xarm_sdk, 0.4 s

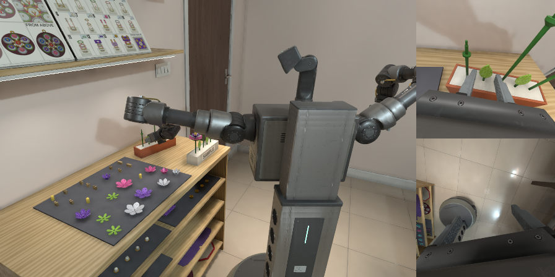R 361 -519 184, 0 0 -100, 0 -100 0, 110. L 422 674 85, 59 64 -49, 73 -68 0, 40. Base. Camera -932 370 654, 92 -1 -38, -1 -100 1
right.set_servo_cartesian([361.2, -519.5, 184.0, 180.0, 0.0, 0.0])
right.set_gripper_position(850)
left.set_servo_cartesian([421.8, 673.6, 85.4, -179.7, -60.7, 47.0])
left.set_gripper_position(310)
base.move(0.0, 0.0, 0.0)

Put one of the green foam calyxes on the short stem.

right.set_servo_cartesian([360.9, -520.1, 183.7, 180.0, 0.0, 0.0])
left.set_servo_cartesian([353.8, 669.3, 98.3, -179.0, -55.5, 44.4])
left.set_gripper_position(333)
